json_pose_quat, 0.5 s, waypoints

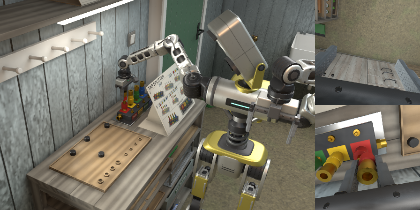R -108 -669 967, 0 0 -100, 100 1 0, 30. L 381 135 1311, 0 0 -100, 0 100 0, 110. Base. Camera 1250 156 1857, -78 -35 -51, -44 89 6
{"right": {"position": [-0.108, -0.669, 0.967], "rotation": [0.001, 0.705, 0.709, -0.002], "gripper": 0.030}, "left": {"position": [0.381, 0.135, 1.311], "rotation": [0.001, 0.000, 1.000, -0.001], "gripper": 0.110}, "base": [0.000, 0.000, 0.000]}

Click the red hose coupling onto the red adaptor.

{"right": {"position": [-0.127, -0.678, 0.972], "rotation": [0.000, 0.705, 0.709, -0.004], "gripper": 0.016}}
